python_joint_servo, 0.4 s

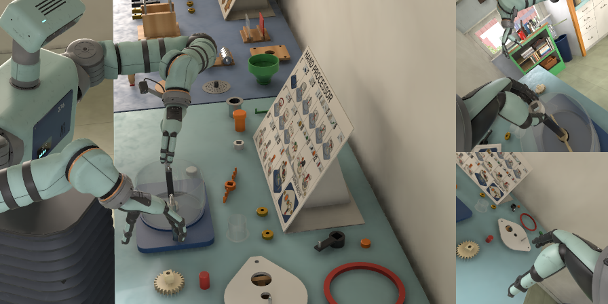R joints 100 99 -68 102 128 -76 25, 541 -348 230, 0 0 -100, 91 42 0, 81, tips 13 -10 103, 18 89 104, 3 89 105. L joints 88 54 -49 120 110 -71 44, 427 -15 173, -13 -21 -97, -41 90 -14, 22, tips 13 -21 104, 20 -55 105, 5 -56 105. Torso joints 154. Base. Camera 1019 -1280 1082, -28 79 -55, 95 31 -4
right.servo_j([1.753, 1.732, -1.187, 1.778, 2.229, -1.323, 0.441])
right.gripper.move(0.081)
right.move_thumb(0.013, -0.010, 0.103)
right.move_index(0.018, 0.089, 0.104)
right.move_middle(0.003, 0.089, 0.105)
left.servo_j([1.542, 0.938, -0.864, 2.101, 1.922, -1.237, 0.767])
left.gripper.move(0.022)
left.move_thumb(0.013, -0.021, 0.104)
left.move_index(0.020, -0.055, 0.105)
left.move_middle(0.005, -0.056, 0.105)
torso.move(0.154)
base.move(0.000, 0.000, 0.000)

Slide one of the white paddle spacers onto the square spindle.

left.servo_j([1.530, 0.931, -0.893, 2.130, 1.870, -1.255, 0.747])
left.gripper.move(0.007)
left.move_thumb(0.014, -0.032, 0.101)
left.move_index(0.019, -0.050, 0.104)
left.move_middle(0.005, -0.051, 0.103)
